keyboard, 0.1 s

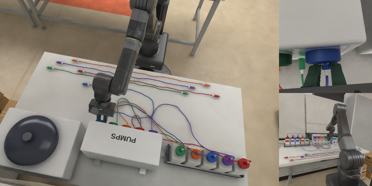R -127 879 292, -9 88 -47, -98 0 18, 16. Base. Camera 972, 5 89 46, 100 -6 0

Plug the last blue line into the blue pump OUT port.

> z13
